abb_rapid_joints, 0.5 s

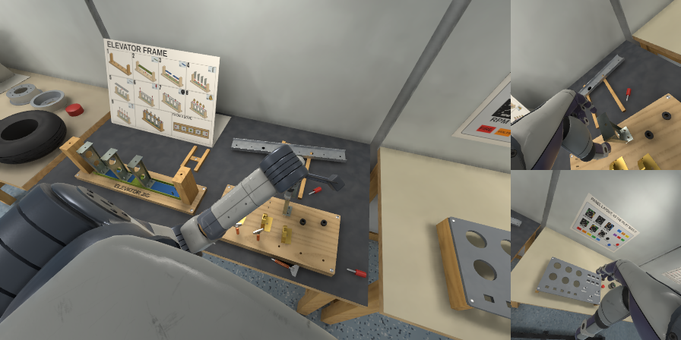R joints 117 89 -67 107 -86 102 -161, 392 -470 556, 0 0 -100, 100 0 0, 96, tips 15 -12 123, 21 106 124, 4 106 125, -13 107 122, -28 104 102. L joints 12 13 -25 128 -8 -105 39, 463 156 177, 0 0 -100, -96 -27 0, 40, tips 15 -9 124, 15 -84 125, 6 -44 74, -10 -40 66, -22 -39 59. Torso joints 855. Base. Camera 113 42 700, 51 34 -79, 56 -83 0
T_ROB_R: MoveAbsJ [117.4,89.1,-67.4,107.2,-86.3,102.4,-161.5], vmax, fine, tool0;
T_ROB_R: g_MoveTo 96.0;
T_ROB_R: Set_thumb [15.0,-12.0,123.1];
T_ROB_R: Set_index [21.1,105.6,124.2];
T_ROB_R: Set_middle [4.0,106.3,125.3];
T_ROB_R: Set_ring [-12.5,106.7,121.6];
T_ROB_R: Set_little [-28.1,104.4,102.2];
T_ROB_L: MoveAbsJ [11.7,13.0,-25.2,128.5,-8.0,-105.2,39.0], vmax, fine, tool0;
T_ROB_L: g_MoveTo 39.5;
T_ROB_L: Set_thumb [15.1,-9.4,124.2];
T_ROB_L: Set_index [15.1,-84.1,125.5];
T_ROB_L: Set_middle [6.3,-43.8,74.2];
T_ROB_L: Set_ring [-9.8,-40.3,65.7];
T_ROB_L: Set_little [-21.6,-38.9,59.3];
Set_torso [855.2];
Set_base [0.0,0.0,0.0];

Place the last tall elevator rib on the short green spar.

T_ROB_L: MoveAbsJ [8.6,13.6,-25.7,125.6,-8.8,-100.1,40.2], vmax, fine, tool0;
T_ROB_L: g_MoveTo 39.9;
T_ROB_L: Set_thumb [15.2,-9.1,124.2];
T_ROB_L: Set_index [15.1,-83.9,125.5];
T_ROB_L: Set_middle [6.3,-43.8,74.3];
T_ROB_L: Set_ring [-9.8,-40.4,65.8];
T_ROB_L: Set_little [-21.4,-38.8,59.3];
Set_base [0.0,0.1,0.0];
